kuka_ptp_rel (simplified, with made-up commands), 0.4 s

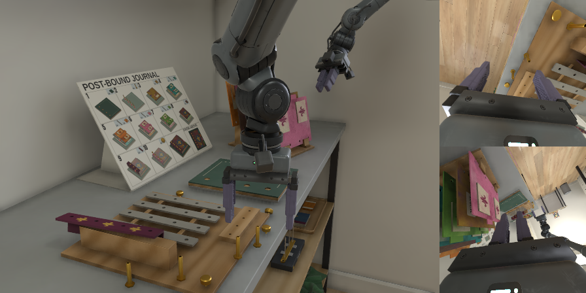R joints -6 93 -36 106 -28 39 43, 326 -372 1029, 12 77 -63, -93 32 21, 19. L joints 63 65 -107 114 -55 -26 52, 305 329 901, 0 0 -100, 98 17 0, 94. Torso joints 662. Base. Camera 112 925 1220, 39 -87 -29, -91 -41 -1

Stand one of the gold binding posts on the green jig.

R: PTP_REL {A1 -0.01, A2 -0.11, A3 0.01, A4 0.07, A5 -0.02, A6 -0.11, A7 0.01}
L: PTP_REL {A1 0.03, A2 0.14, A3 -0.01, A4 0.02, A5 -0.02, A6 0.03, A7 -0.10}
SET_base({forward 22.5, left -64.3, turn_left -0.01})
